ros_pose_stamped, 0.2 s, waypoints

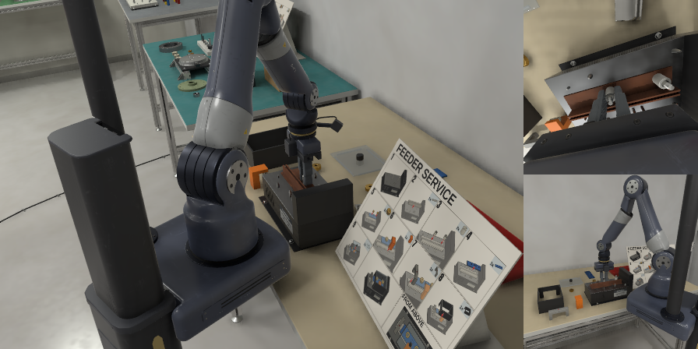R 392 91 944, 0 0 -100, -39 -92 0, 17. Base. Camera -449 -792 1629, 54 69 -48, 75 -66 -10
pose: {position: {x: 0.3919, y: 0.0906, z: 0.9436}, orientation: {x: 0.980, y: -0.201, z: 0.000, w: 0.000}}
gripper: {position: 0.0167}
base: {forward: 0.0000, left: 0.0000, turn_left: 0.000}

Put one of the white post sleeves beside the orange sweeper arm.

pose: {position: {x: 0.3920, y: 0.0905, z: 0.9530}, orientation: {x: 0.980, y: -0.201, z: 0.000, w: 0.000}}
gripper: {position: 0.0001}
base: {forward: 0.0000, left: 0.0001, turn_left: 0.000}
